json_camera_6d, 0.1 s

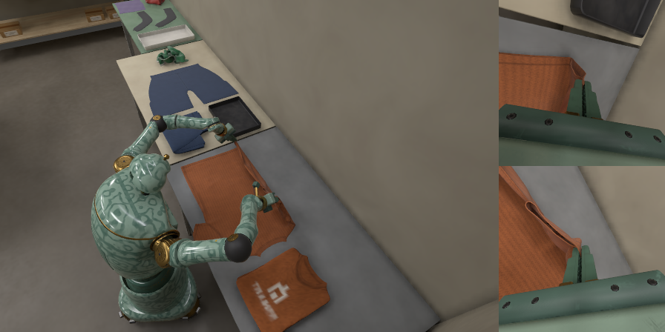R 124 161 1436, 58 -2 81, 72 -45 -53, 3. L -90 -155 1771, 47 30 83, 74 -64 -19, 2. Base. Camera 2193, 4 -62 -78
{"right": {"position": [0.124, 0.161, 1.436], "rotation": [-0.378, -0.893, 0.245, 0.720, -0.450, -0.528], "gripper": 0.003}, "left": {"position": [-0.090, -0.155, 1.771], "rotation": [-0.475, -0.702, 0.530, 0.741, -0.644, -0.189], "gripper": 0.002}, "base": [0.000, 0.000, 0.000]}

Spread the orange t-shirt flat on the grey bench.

{"right": {"position": [0.093, 0.180, 1.435], "rotation": [-0.373, -0.892, 0.256, 0.740, -0.452, -0.499], "gripper": 0.002}, "left": {"position": [-0.105, -0.145, 1.772], "rotation": [-0.474, -0.702, 0.531, 0.743, -0.643, -0.187], "gripper": 0.001}, "base": [0.000, 0.000, 0.000]}
